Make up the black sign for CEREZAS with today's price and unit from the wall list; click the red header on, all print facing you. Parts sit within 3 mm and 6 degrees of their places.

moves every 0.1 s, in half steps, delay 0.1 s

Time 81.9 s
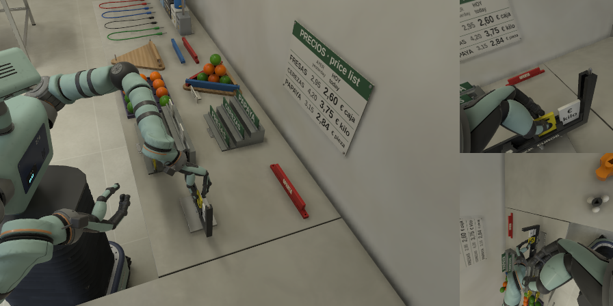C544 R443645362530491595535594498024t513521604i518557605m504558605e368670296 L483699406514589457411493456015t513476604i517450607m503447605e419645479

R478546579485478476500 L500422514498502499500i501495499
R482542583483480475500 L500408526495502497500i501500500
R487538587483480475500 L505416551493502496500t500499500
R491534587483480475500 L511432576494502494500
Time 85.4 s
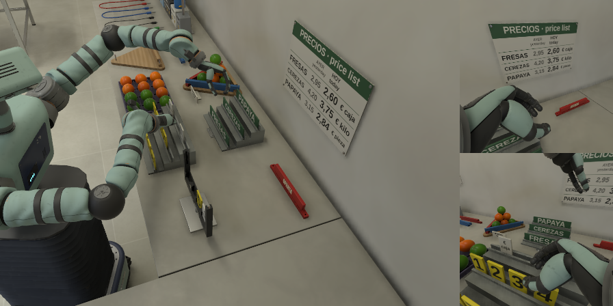C544 R444698487476575562593500536024t513521604i518558605m504558605e425673377 L496662488523577440407500464024t513479604i518442606m503443605e396642537

hold
hold
L497496498
Ri500499500
R496504507t500505500i500494500m500495500
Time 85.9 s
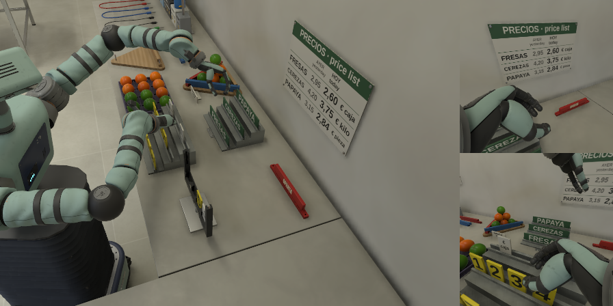C544 R444698486476575562593500536024t513521604i518558605m504558605e425673376 L496662487523577440407500464024t513479604i518442606m503443605e397642537

R493516519
R488524526i500494500m500495500
R484528528499500502500t500504500i500494500m500495500
R486524525t500504500i500494500m500495500
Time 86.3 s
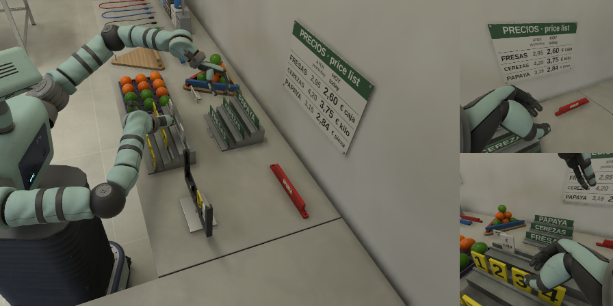C544 R443702490476575562593500536015t513525604i518552606m504554605e424675380 L496662487523577440407500464024t513479604i518442606m503443605e397642537

R490518515t500504500i500494500m500495500
R493512507t500504500i500493500m500495500
R495506504t500504500m500495500
R497502501t500504500m500495500
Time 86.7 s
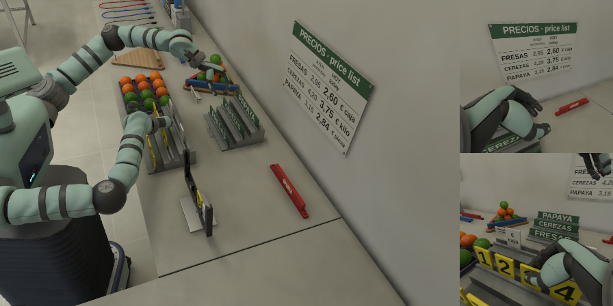C544 R441707494476575561593501536004t513529605i518545606m504547606e423678384 L496662487523577440407500464024t513479604i518442606m503443605e397642537

Rt500501500m500499500
Rt500507498i499494498m500499499
Rt501512495i499491496m500498497
Rt501515494i499489495m500496497
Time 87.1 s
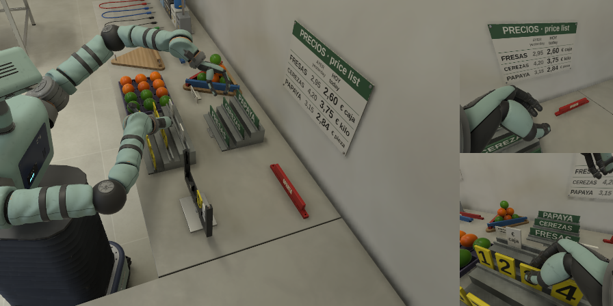C544 R441707494476575561593501536003t513530605i518544606m504545606e423678384 L495662487523577440407500464024t513479604i518442606m503443605e397642537

hold
R497482498t501515495i499489496m500496499
R497458498t501514495
R491440485
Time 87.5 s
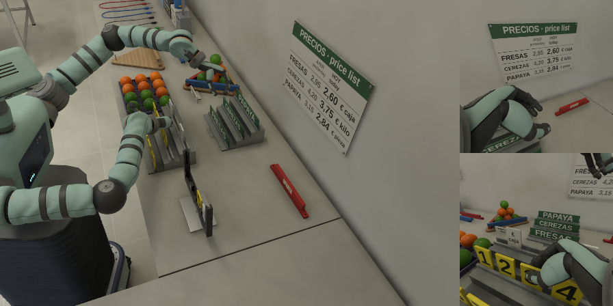C544 R441706494476575561593501536000t513531604i518543606m503545604e423677385 L496662487523577440407500464024t513479604i518442606m503443605e397642537

R484434466
R480442439
R482456414e507486419
R489468400
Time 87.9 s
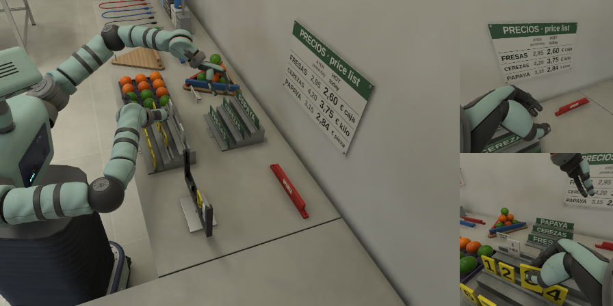C544 R438694487476575561593501536000t513531604i518543606m503545605e425669377 L495662487523577440407500464024t513479604i518442606m503443605e397642537

R496480395500500500500
R503486395
R512492396
R521494397
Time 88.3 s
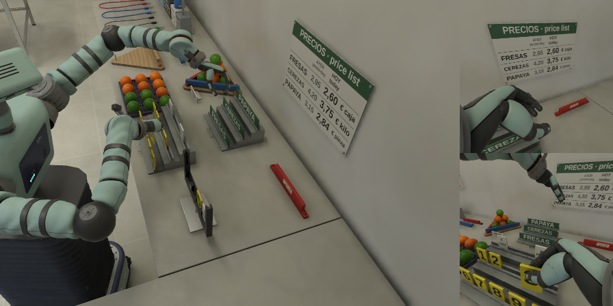C544 R438689463477575562594500535000t513531604i518543606m503545605e423668351 L496662487523577440407500464024t513479604i518442606m503443605e397642537

R530498398
R541502403
R554504409
R565504421
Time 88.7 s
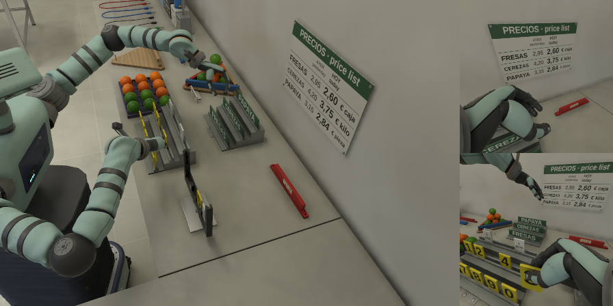C544 R446689441476575562594500535000t513531604i518543606m503545605e415669333 L495662487523577440407500464024t513479604i518442606m503443605e397642537

R576504435
R580504457
R578502479501500498500
R564500494
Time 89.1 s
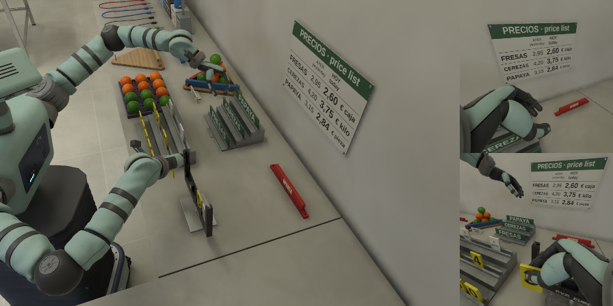C544 R463691429476575562593501536000t513531604i518543606m503545605e415671331 L496662487523577440407500464024t513479604i518442606m503443605e397642537

R545498500
R525496502
hold
hold
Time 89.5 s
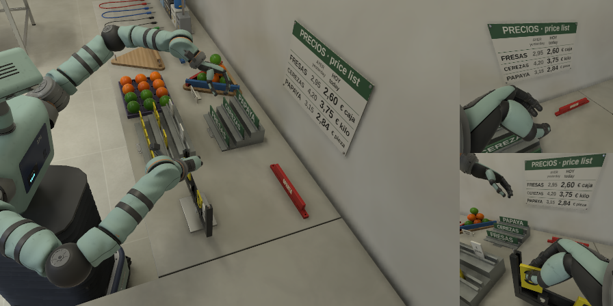C544 R472691429476575562593500536000t513531604i518543606m503545605e417672335 L496662487523577440407500464024t513479604i518442606m503443605e396642537

hold
hold
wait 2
R497498501
hold
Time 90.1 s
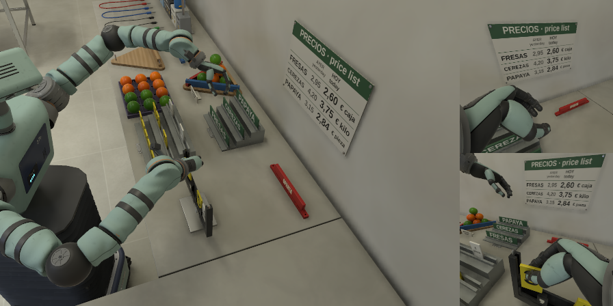C544 R472691429476575562593500536000t513531604i518543606m503545605e417672335 L496662487523577440407500464024t513479604i518442606m503443605e397642537

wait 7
R497498501503502502500
R500500500508508505500
R502502501512512508500
R502502501512512508500
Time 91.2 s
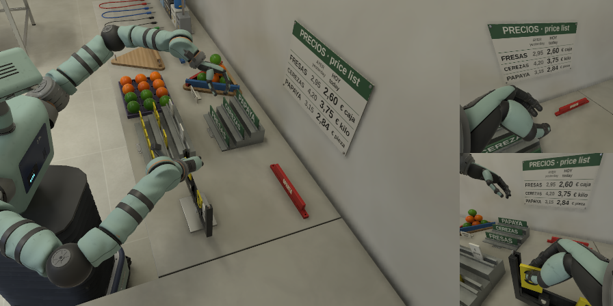C544 R473691429477572566595501532000t513531604i518543606m503545605e416674334 L496662487523577440407500464024t513479604i518442606m503443605e397642537

R500502500510510507500
R498504499
R500506500
R502506501
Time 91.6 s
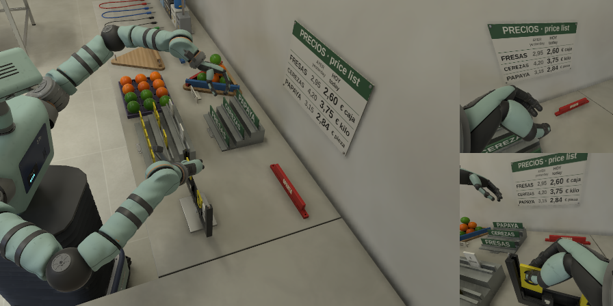C544 R473692430478567571596503527000t513531604i518543606m503545605e416676333 L496662487523577440407500464024t513479604i518442606m503443605e397642537

R502504501
R501504498
R499504497
R499502494
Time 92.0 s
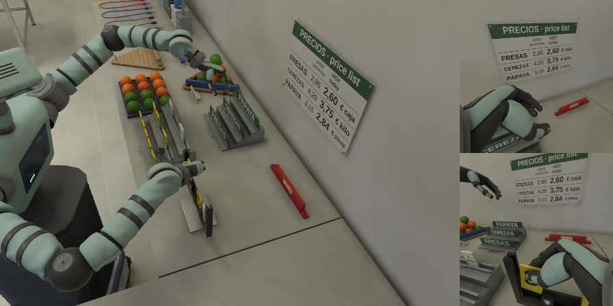C544 R474694430478567571596503527000t513531604i518543606m503545605e416677334 L496662487523577440407500464024t513479604i518442606m503443605e397642537

R498502496497500498500
R496502502492500497500
R494504506489500495500
R493506507489500495500t502515494
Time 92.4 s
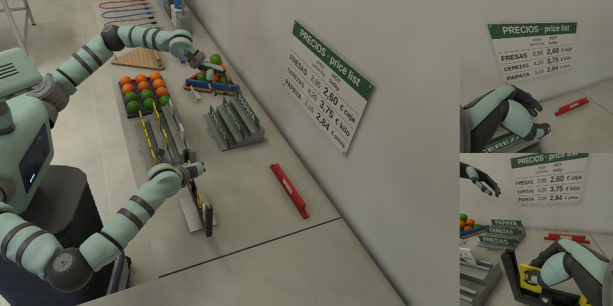C544 R474695430479569569596503527000t513531604i518543606m503545605e416676334 L496662487523577440407500464024t513479604i518442606m503443605e397642537

R494504506491500496500
R495506504494500498500
R494508501
R496508500
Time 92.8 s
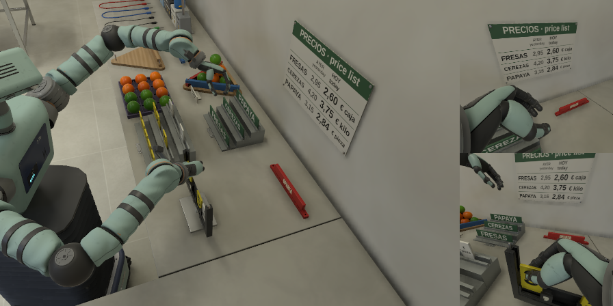C544 R474698431480574564596502527000t513531604i518543606m503545605e417674336 L496662487523577440407500464024t513479604i518442606m503443605e397642537

R497508498
R498508499
R498506499
R497506501
